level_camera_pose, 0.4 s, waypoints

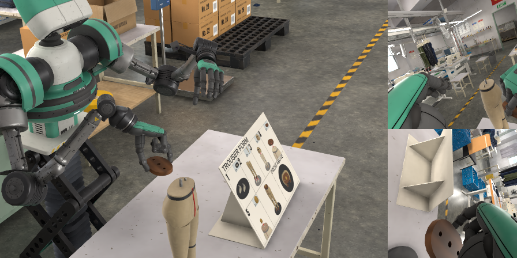R -127 769 1315, 24 91 -35, 85 -2 53, 38, tips 16 10 124, 15 83 125, 6 45 63, -11 43 56, -22 41 51. L -3 641 1473, -18 78 -60, -27 55 79, 96, tips 15 12 123, 21 -106 124, 4 -106 125, -13 -107 122, -28 -104 102. Base. Camera 1103, -2 45 89, 100 3 0
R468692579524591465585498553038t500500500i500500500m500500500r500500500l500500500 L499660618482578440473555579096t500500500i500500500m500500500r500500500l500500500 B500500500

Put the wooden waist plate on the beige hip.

R474671564510590459598499520023t501524496i502477496
